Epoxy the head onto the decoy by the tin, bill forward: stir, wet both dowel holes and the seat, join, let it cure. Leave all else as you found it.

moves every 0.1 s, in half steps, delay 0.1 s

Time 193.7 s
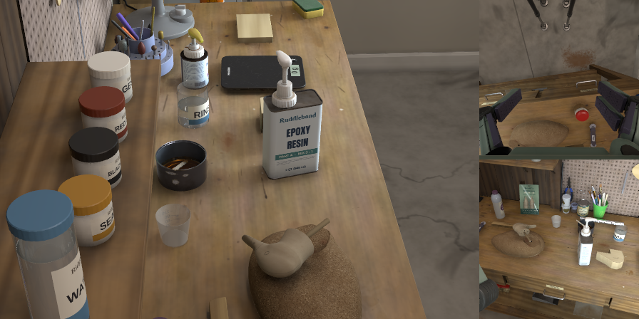C536 R623711471500600500489500401120e658694541

hold
R500494500
R500480500e500482500
R500464500e500464500
R500456500e500456500
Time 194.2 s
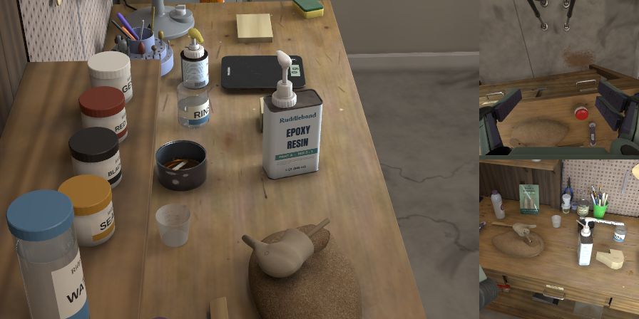C536 R623708471500600500489500401120e658692541

R500460500e500460500
R500468500e500464502
hold
hold
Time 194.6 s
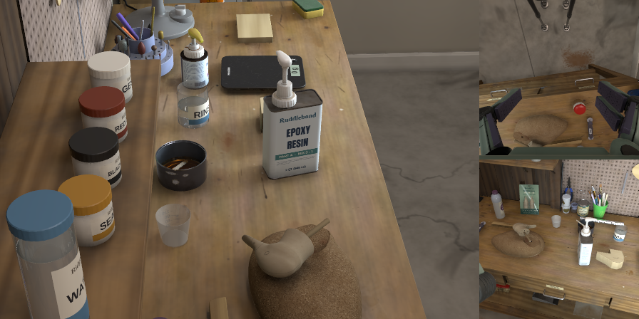C536 R623700471500600500489500401120e658683541

hold
hold
hold
R480492526504506512500
R460486552506514526500e532502518
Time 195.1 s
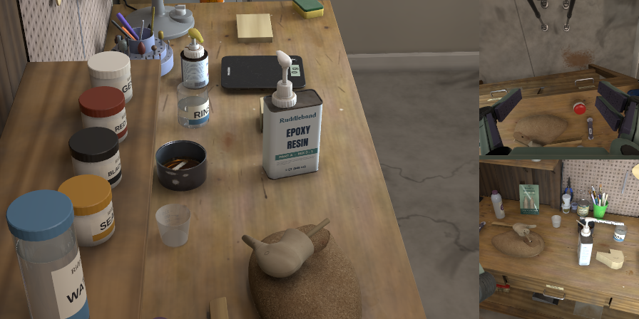C536 R623700471500600500489500401120e658683541

R455482564506516530500e540506524
R457482562506516530500
R453484562506516532500
R457484558506514530500
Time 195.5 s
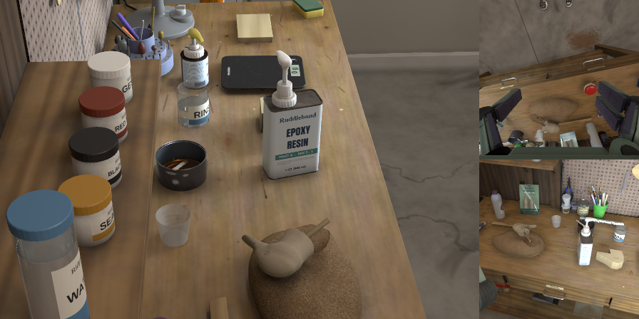C536 R614697483481598505478501402120e665685546

R472488540504510520500
hold
hold
hold
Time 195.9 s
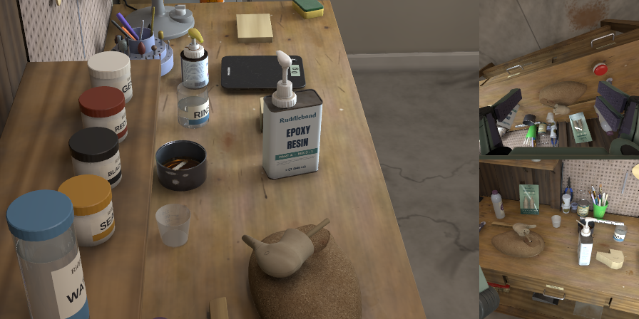C536 R608694491468594510471500404120e668687549

hold
hold
B501498500
B502495501
B503490502
